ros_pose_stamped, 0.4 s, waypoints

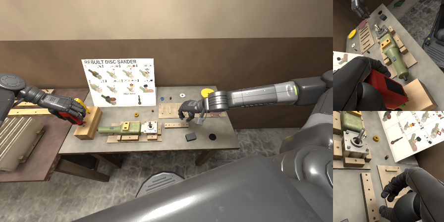R 357 -220 113, 0 0 -100, 82 57 0, 13, tips 15 33 125, 24 61 126, 7 61 125, -9 41 66, -21 39 59. L 495 318 161, 0 0 -100, 25 97 0, 65, tips 15 -7 124, 21 -87 126, 4 -87 125, -12 -88 122, -27 -90 109. Base. Head -17 53. Camera 65 -22 642, 56 -18 -81, -30 -95 0
right_pose: {position: {x: 0.3570, y: -0.2200, z: 0.1126}, orientation: {x: 0.462, y: 0.887, z: 0.002, w: 0.001}}
right_gripper: {position: 0.0129}
right_thumb: {thumb_x: 0.0150, thumb_y: 0.0330, thumb_z: 0.1247}
right_index: {index_x: 0.0237, index_y: 0.0607, index_z: 0.1260}
right_middle: {middle_x: 0.0068, middle_y: 0.0611, middle_z: 0.1254}
right_ring: {ring_x: -0.0095, ring_y: 0.0408, ring_z: 0.0660}
right_little: {little_x: -0.0214, little_y: 0.0390, little_z: 0.0595}
left_pose: {position: {x: 0.4946, y: 0.3182, z: 0.1613}, orientation: {x: 0.126, y: 0.992, z: 0.000, w: 0.002}}
left_gripper: {position: 0.0646}
left_thumb: {thumb_x: 0.0153, thumb_y: -0.0074, thumb_z: 0.1239}
left_index: {index_x: 0.0209, index_y: -0.0868, index_z: 0.1255}
left_middle: {middle_x: 0.0039, middle_y: -0.0872, middle_z: 0.1251}
left_ring: {ring_x: -0.0125, ring_y: -0.0879, ring_z: 0.1220}
left_little: {little_x: -0.0274, little_y: -0.0896, little_z: 0.1087}
base: {forward: 0.0000, left: 0.0000, turn_left: 0.000}
head: {pan: -0.304, tilt: 0.933}

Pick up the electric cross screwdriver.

right_pose: {position: {x: 0.3565, y: -0.2195, z: 0.1127}, orientation: {x: 0.466, y: 0.885, z: 0.002, w: 0.002}}
right_gripper: {position: 0.0133}
right_thumb: {thumb_x: 0.0150, thumb_y: 0.0331, thumb_z: 0.1247}
right_index: {index_x: 0.0237, index_y: 0.0613, index_z: 0.1260}
right_ring: {ring_x: -0.0095, ring_y: 0.0408, ring_z: 0.0661}
right_little: {little_x: -0.0212, little_y: 0.0390, little_z: 0.0593}
left_pose: {position: {x: 0.4946, y: 0.3171, z: 0.1619}, orientation: {x: 0.126, y: 0.992, z: 0.000, w: 0.002}}
left_gripper: {position: 0.0529}
left_thumb: {thumb_x: 0.0153, thumb_y: -0.0144, thumb_z: 0.1239}
left_index: {index_x: 0.0209, index_y: -0.0818, index_z: 0.1255}
left_middle: {middle_x: 0.0039, middle_y: -0.0819, middle_z: 0.1251}
left_ring: {ring_x: -0.0125, ring_y: -0.0837, ring_z: 0.1220}
left_little: {little_x: -0.0274, little_y: -0.0824, little_z: 0.1088}
base: {forward: 0.0006, left: -0.0006, turn_left: 0.001}
